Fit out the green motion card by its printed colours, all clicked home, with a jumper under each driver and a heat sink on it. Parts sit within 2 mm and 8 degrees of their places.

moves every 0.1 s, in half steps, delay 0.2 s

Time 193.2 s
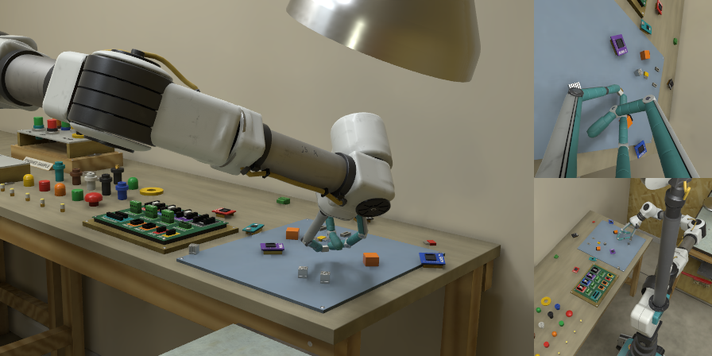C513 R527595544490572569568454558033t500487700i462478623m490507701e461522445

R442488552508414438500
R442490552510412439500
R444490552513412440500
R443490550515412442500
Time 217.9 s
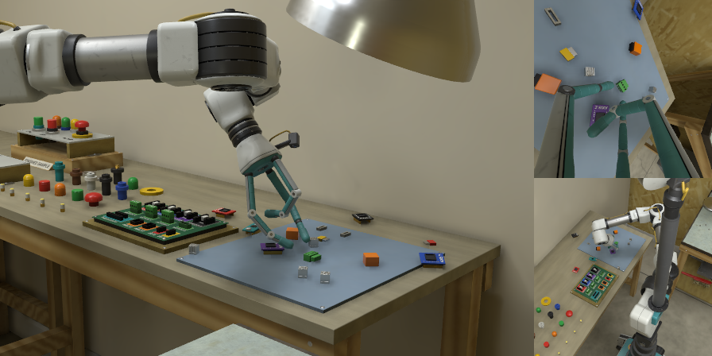C513 R519595552552573456472466410052t500473699i462478623m477513700e489511500

hold
R496498499
hold
hold
hold
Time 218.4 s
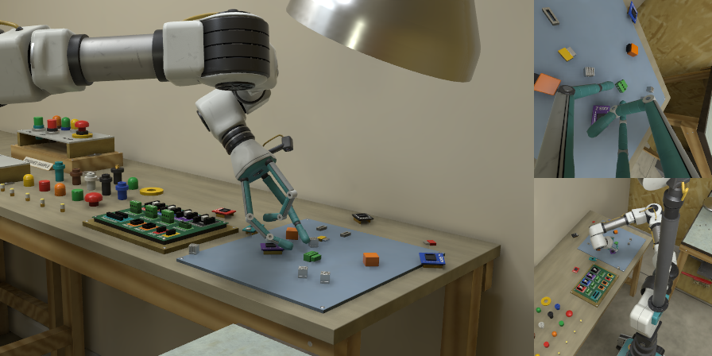C513 R519595552554571454470465411052t500473699i462478623m477513700e489511502

R499498498
R503502497499502498500
R513508489
R519514483498502501500
R522514477500502500500
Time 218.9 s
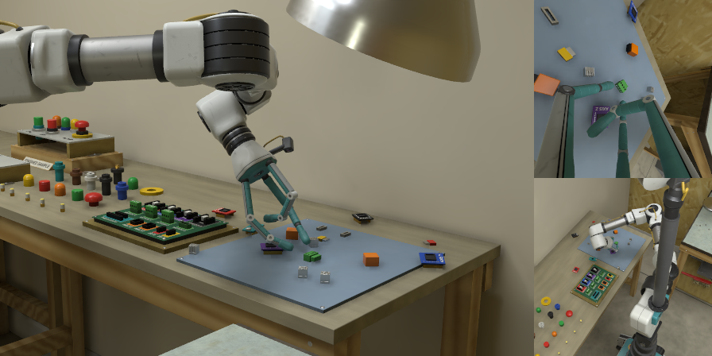C513 R520596551554571454469465411052t500473699i462478623m477513700e489511502

R519512481
R512508487
R506504492500500500500
hold
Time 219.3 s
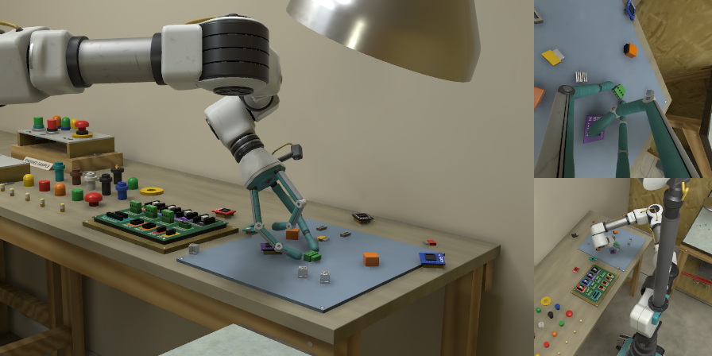C513 R524599548553571453469465412052t500473699i462478623m477513700e489513500

hold
hold
hold
R498496501
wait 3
Rt500507500m508495499
hold
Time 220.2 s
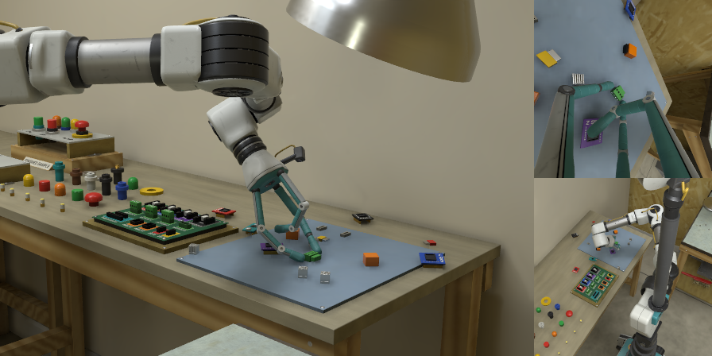C513 R524599547553571453469465412052t500473699i462478623m477513700e489513499

Rt500507500
Rt500505500m503498500
Rt500507500m504497500
Rt500508500m506495500
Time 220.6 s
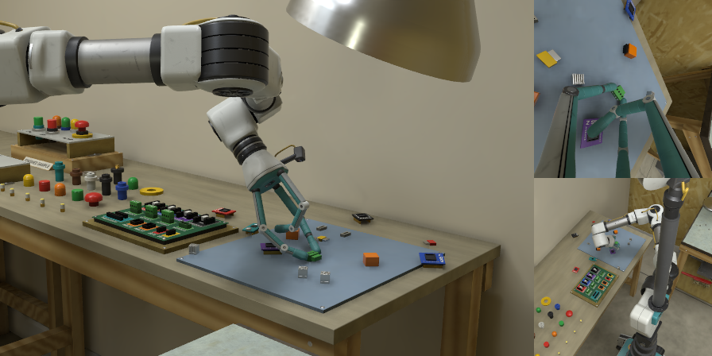C513 R524599547553571453469465412043t500480700i462478623m483511700e489513499

Rt500508499m508493499
Rt500507498m509490497
Rt500504497m507488496
hold
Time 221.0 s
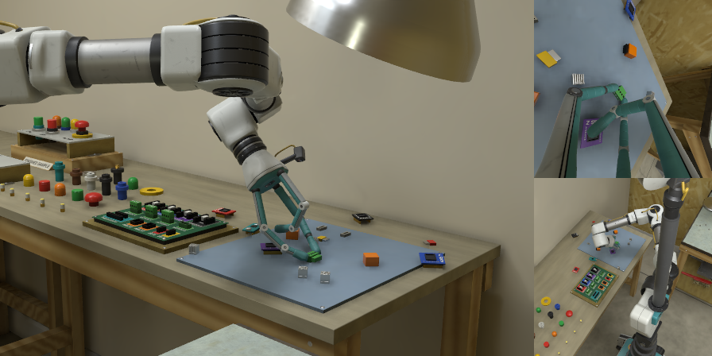C513 R524599547553571453469465412041t500483701i462478623m483512701e489513499

hold
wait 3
R497492499
R497482499
R496474501
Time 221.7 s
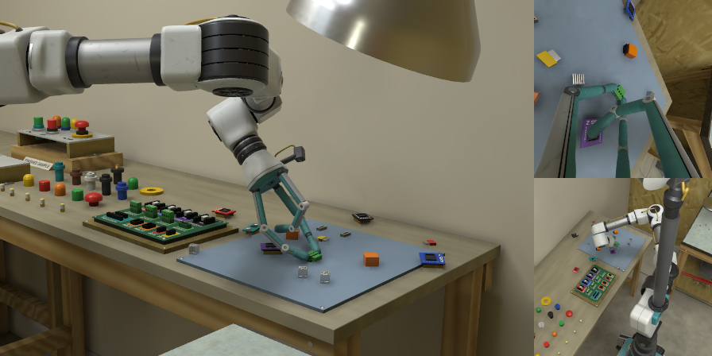C513 R524599547553571453469465412042t500481700i462478623m484510701e489513499

R496472501
R496474501
R497482499
R497488499
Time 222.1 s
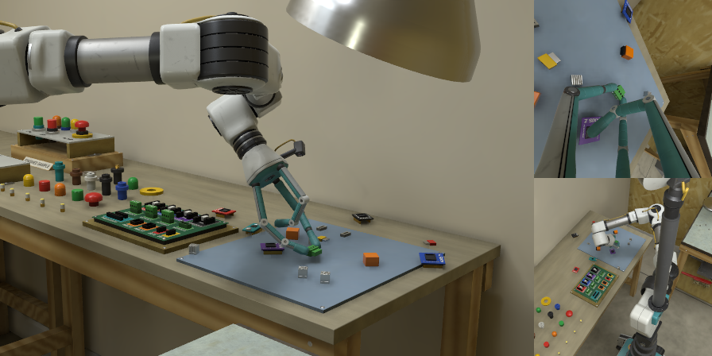C513 R524596547553571453469465412042t500481700i462478623m484510701e488511498

hold
R498494501
hold
hold
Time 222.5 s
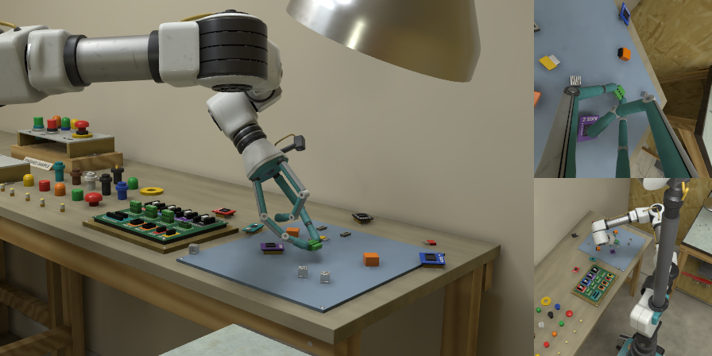C513 R524594547553571453469465412042t500481700i462478623m484510701e488511498

hold
R494496502497498503500
R487494507494496508500
R473490518486490522500
R456486532480482539500
R440480547471472557500
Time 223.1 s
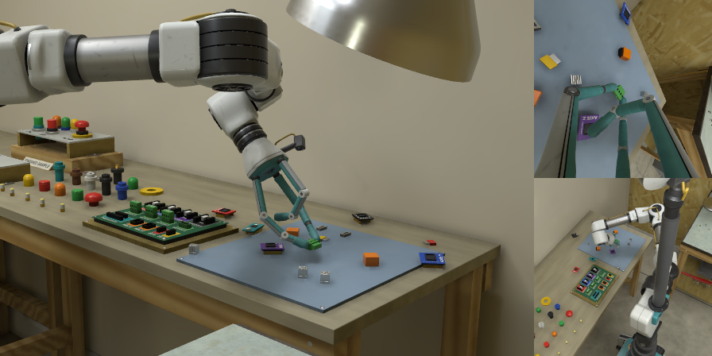C513 R523594548551571452471462412042t500481700i462478623m484510701e489511499

R426478556468466571500e503474569
R419476558469460579500e500470578
R416476562474458581500e496466580
R415476560479458584500e494474574
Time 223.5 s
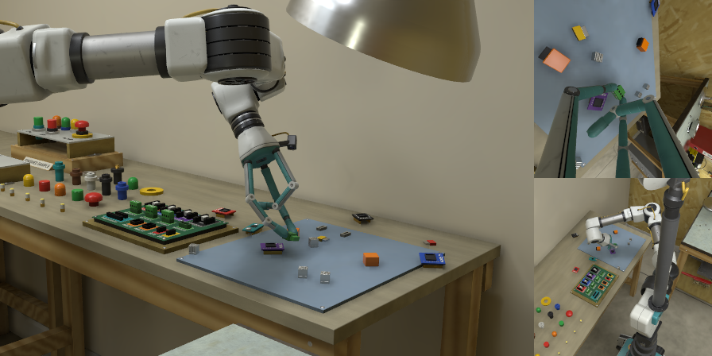C513 R511591556533578447504442418042t500481700i462478623m483510701e489507511

R418476561486458586500e494488568
R417476559493458587500e494494560
R417480559497456588500e494508555
R416482557504456588500e495520553
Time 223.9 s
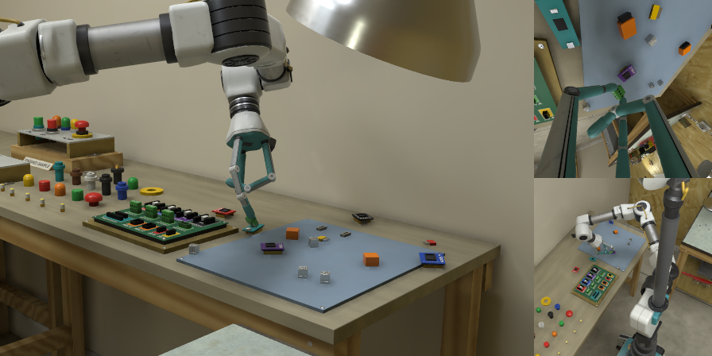C513 R495587567506581442554448433042t500481700i462478623m483510701e488503524

R419486558509458586500e494520555
R422490555514462582500e494526544
R427498551518464576500e495532540
R438518541518472564500
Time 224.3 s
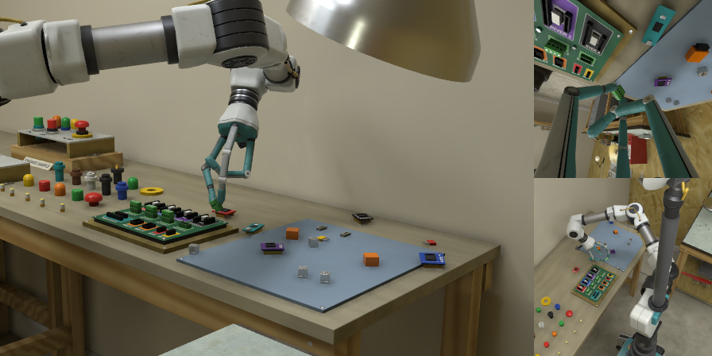C513 R479585577478578442587489452042t500481700i462478623m483510701e487505534

R452536532517480549500
R468548518511488530500
R482550509506494517500
R491538503
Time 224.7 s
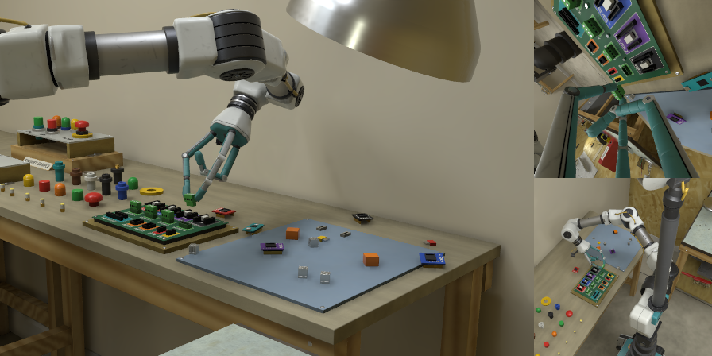C513 R467588585459572445591527468042t500481700i462478623m483510701e487514539

R496524501
hold
R497502499
hold
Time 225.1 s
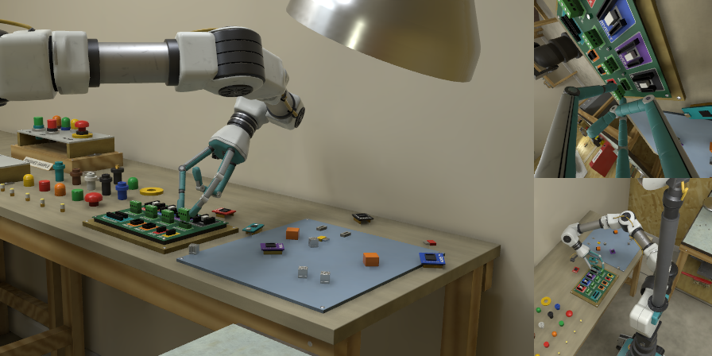C513 R466595586456571445590532470042t500481700i462478623m483510701e487517540

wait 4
R496498501
R496500501
R496504501
R496506499502498499500
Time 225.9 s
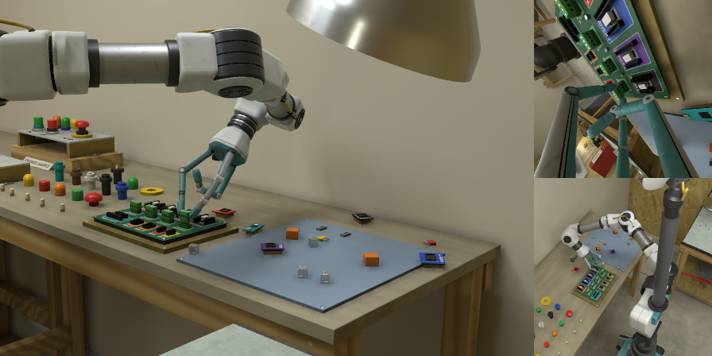C513 R466595586456571445590532470042t500481700i462478623m483510701e487517540

R497506499
R497504499
hold
R497502499
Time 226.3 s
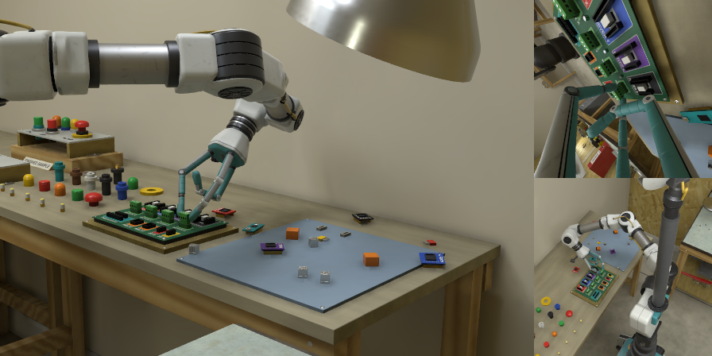C513 R466596586457572445590532471042t500481700i462478623m483509701e487518540

hold
hold
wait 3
Rt500493500m493504500
Rt500493499
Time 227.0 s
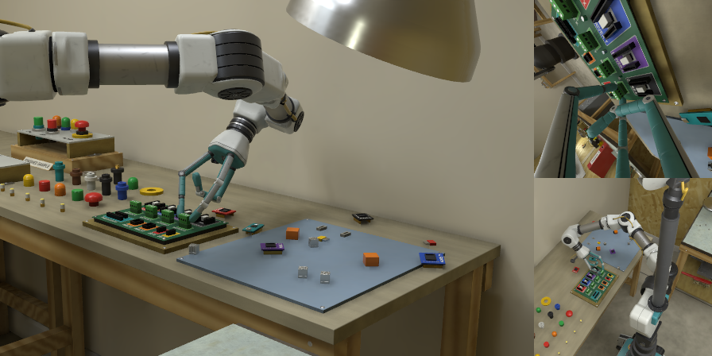C513 R466597586457572445590532471042t500481700i462478623m483509701e487518540

Rt500494499m494504499
Rt500496500m497503499
Rt500499501m499501500
hold
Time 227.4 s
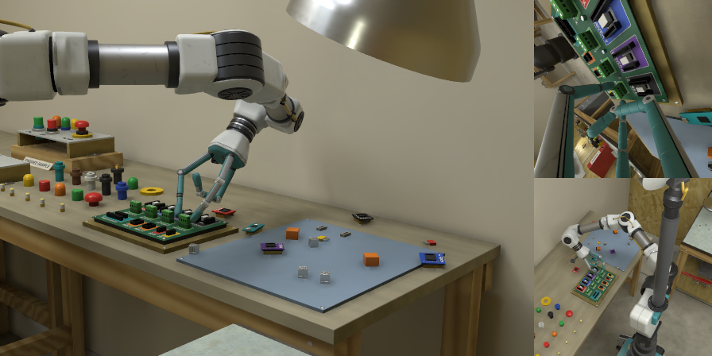C513 R466597586457572445590532471052t500473699i462478623m477513700e487518540

Rt500501500m501499500
Rt500501500
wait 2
R497490499503500497500
R497480499509496495500
R499464496524488489500
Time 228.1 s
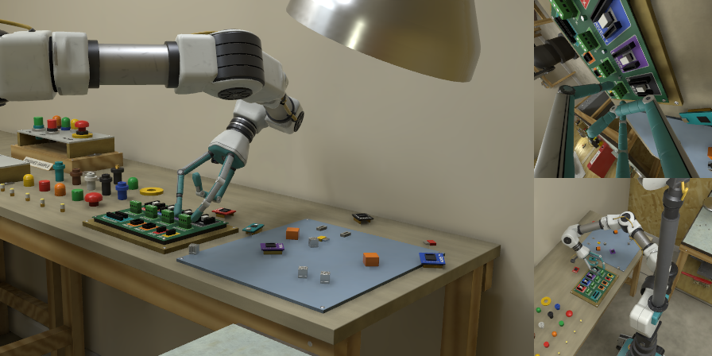C513 R466597586457572446590532471052t500473700i462478623m477513700e487518540

R499456492540480482500
R500456489556470472500
R499466485566464464500e510448367
R498480484566458460500e504464367
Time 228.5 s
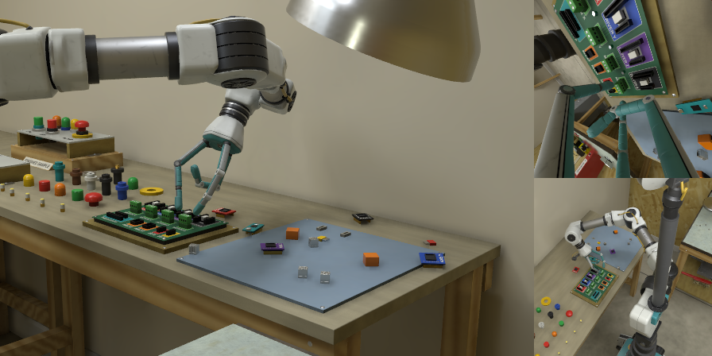C513 R467592585471586459596527488052t500473700i462478623m477513700e489510528

R497490484562458459500e498482369
R495496487549464464500e494492394
R494500489537474472500
R494500494523484481500
